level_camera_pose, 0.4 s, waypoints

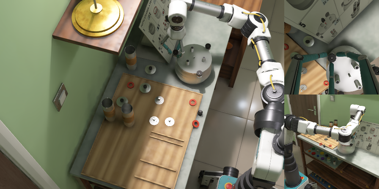R 92 1612 1092, 0 100 0, 100 0 -2, 34, tips 0 -23 199, 20 12 199, -21 12 200. Base. Camera 1747, -4 88 47, 100 4 0
R523903523500600500600500498034t500500500i500500500m500500500 B500500500

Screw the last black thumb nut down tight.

R523903523500600500553500585034
